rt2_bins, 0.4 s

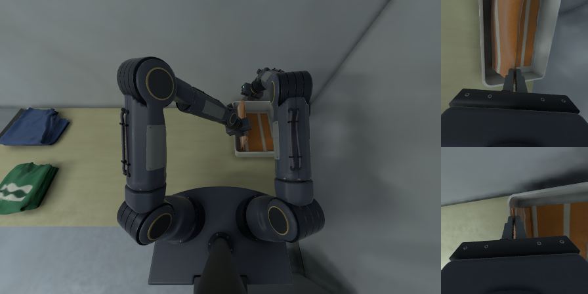R 702 -140 175, 34 32 -88, 0 -94 -34, 4. L 459 -130 175, 21 -49 -85, 0 -87 50, 4. Base. Head 0 62. Camera 39 -1 813, 47 0 -88, 0 -100 0

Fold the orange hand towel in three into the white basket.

0 128 111 119 123 129 129 246 128 112 118 128 128 128 246 128 128 128 128 128
